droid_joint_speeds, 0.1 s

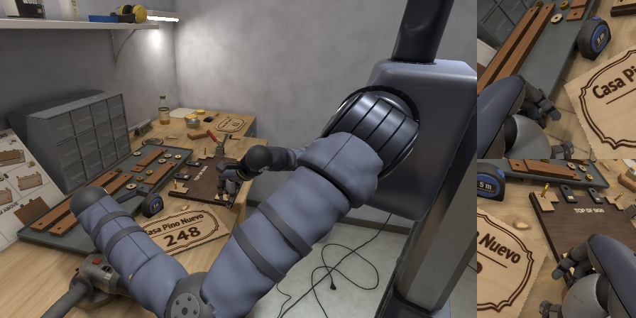R joints 35 4 -70 105 -4 -108 94, 440 55 83, 7 13 -99, 91 -42 1, 17, tips 15 24 124, 15 69 125, 6 43 74, -10 40 66, -21 39 60. L joints 25 45 -18 83 67 -64 -17, 573 340 73, -7 -14 -99, -91 42 0, 17, tips 15 -24 124, 15 -69 126, 6 -44 74, -10 -40 66, -21 -39 59. Torso joints 829. Base. Camera 29 627 586, 48 -75 -45, -83 -55 4

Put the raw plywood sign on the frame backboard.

[0.00, -0.04, -0.02, -0.06, -0.02, 0.02, 0.01, 0.83, 0.000, 0.000, 0.000, 0.000, 0.000, 0.000, 0.000, 0.000, 0.000, 0.000, 0.000, 0.000, 0.000, 0.000, 0.000, 0.00, 0.00, 0.01, -0.04, 0.04, 0.01, -0.05, 0.82, 0.000, 0.000, 0.000, 0.000, 0.000, 0.000, 0.000, 0.000, 0.000, 0.000, 0.000, 0.000, 0.000, 0.000, 0.000, 0.000, 0.000, 0.000, 0.00]
